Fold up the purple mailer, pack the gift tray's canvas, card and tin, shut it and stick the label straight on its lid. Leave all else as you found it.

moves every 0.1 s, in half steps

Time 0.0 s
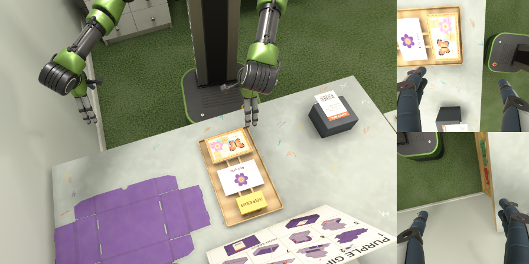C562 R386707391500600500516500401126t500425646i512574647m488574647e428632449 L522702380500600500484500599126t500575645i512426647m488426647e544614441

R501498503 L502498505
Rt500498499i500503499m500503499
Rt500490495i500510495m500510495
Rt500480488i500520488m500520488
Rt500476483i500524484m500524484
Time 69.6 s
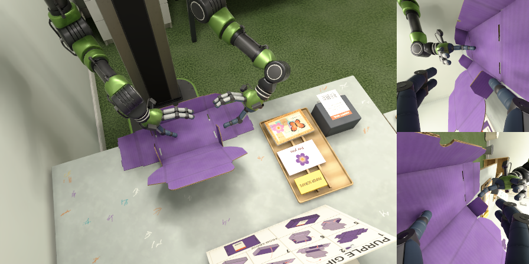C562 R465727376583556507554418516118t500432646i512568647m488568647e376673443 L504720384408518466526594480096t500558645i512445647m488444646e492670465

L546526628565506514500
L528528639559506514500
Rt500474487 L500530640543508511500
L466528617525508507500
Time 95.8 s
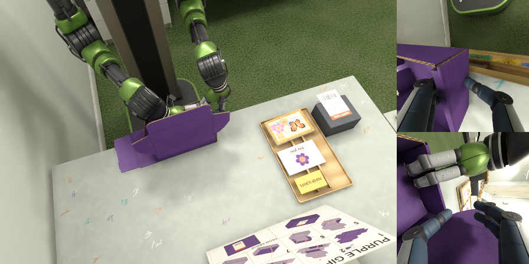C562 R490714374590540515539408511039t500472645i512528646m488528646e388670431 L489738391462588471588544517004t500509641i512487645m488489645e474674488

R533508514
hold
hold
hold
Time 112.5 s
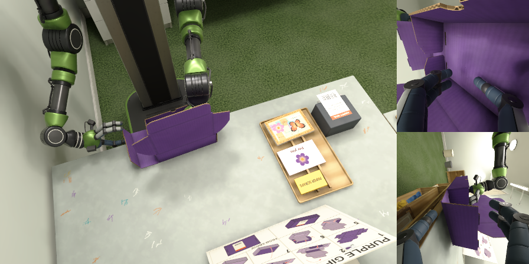C562 R409732371598505521505400502096t500443646i512556647m488556647e367673436 L463736370442572460569569524039t500529645i512473646m488473647e476673473

R526502509
R547500516
R551494518
R537486511
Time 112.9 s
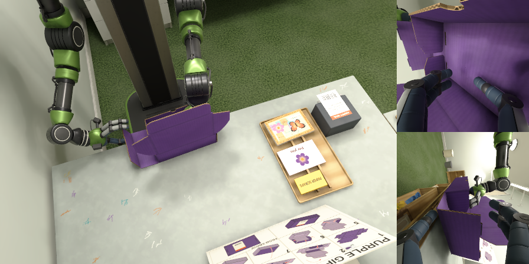C562 R415732374598505521505400502096t500443646i512556647m488556647e368673438 L463736370442572460569569524039t500529645i512473646m488473647e476673473

R523474502
R517466495 Lt500530501
R520458484501500498500
R527456478501500496500
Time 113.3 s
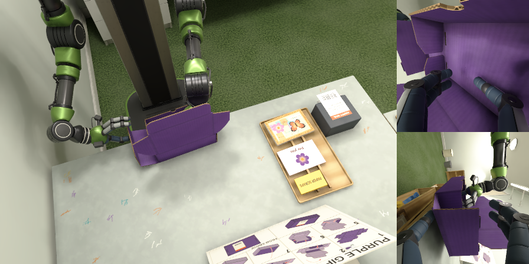C562 R418727373598505521505400502098t500441645i512556647m488556647e369673441 L463736370442572460569569524039t500529645i512473646m488473647e476673473

R535456474503500492500
R542460477504500489500t500503500
R542468483505500485500t500504501
R539480490507500479500t500505501
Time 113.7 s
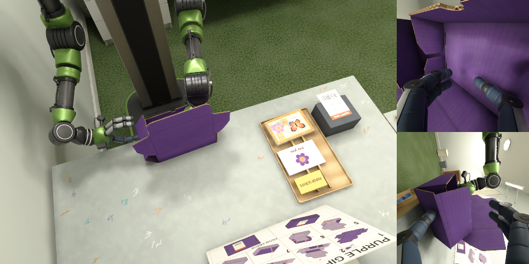C562 R424720369598498521499400499098t500441645i512556647m488556647e369673438 L463736370442572460569569524039t500529645i512473646m488473647e476673473

R531492496509500474500t500505501
R523502500510500472500
R515504501508500477500t500504500
hold
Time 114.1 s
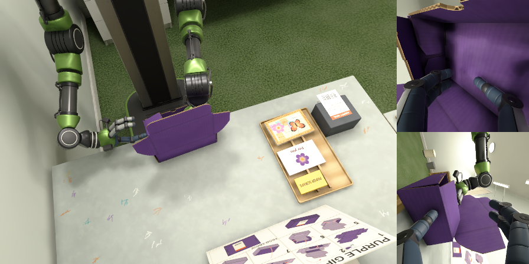C562 R427720369597484520485401494095t500444645i512556647m488556647e370672433 L463736370443572460569569524039t500529645i512473646m488473647e476673473

hold
hold
Rt500501501
hold
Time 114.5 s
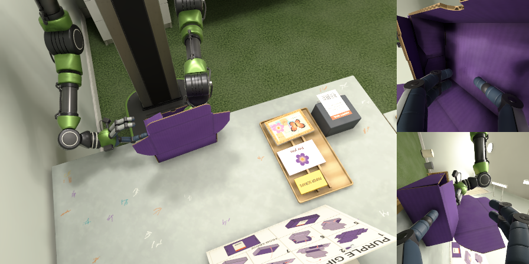C562 R427720369596483520484402494094t500445646i512556647m488556647e370672433 L463736370442572460569569524039t500529645i512473646m488473647e476673473

R502502501501500496500t500506500i500495500m500495500
R500508500503500491500t500504500
R501512498504500489500t500504500i500495500m500495500
R501512498t500505500i500495500m500495500
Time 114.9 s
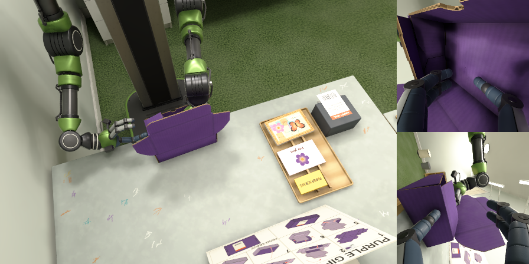C562 R427721369596478520479402493085t500449646i512551647m488551647e370672431 L463736370442572460569569524039t500529645i512473646m488473647e476673473

R503510499t500505500i500495500m500495500
R504508501t500505500i500495500m500495500
R508506503499500504500t500505500i500495500m500495500
R511504504496500511500t500505500i500495500m500495500
